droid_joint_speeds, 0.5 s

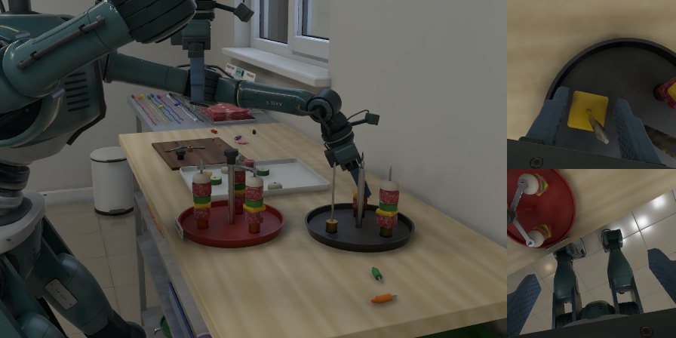R joints 117 29 -84 110 -62 98 -95, 346 -69 333, 0 0 -100, 0 -100 0, 110. L joints 75 9 -74 43 -123 63 28, 708 105 78, 46 -5 -89, -13 -99 -1, 46. Torso joints 385. Base. Camera 369 -1086 499, 7 95 -30, 100 -7 0

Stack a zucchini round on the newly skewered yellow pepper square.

[0.00, 0.00, 0.00, 0.00, 0.00, 0.00, 0.00, 0.00, 0.22, 0.23, 0.06, 0.50, 0.08, 0.40, 0.16, 0.58, 0.000, 0.000, 0.000, 0.000]
